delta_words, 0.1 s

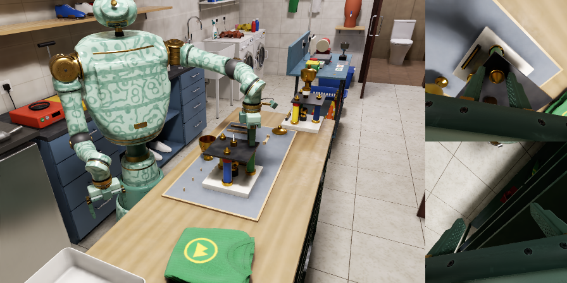R -428 774 929, 0 100 0, 86 0 51, 110. L 130 536 1028, 0 100 0, 5 0 -100, 36. Base. Camera 1581, -1 46 89, 100 3 0

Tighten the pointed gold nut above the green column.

R right 0 L up 1 ccw 28 B500500500
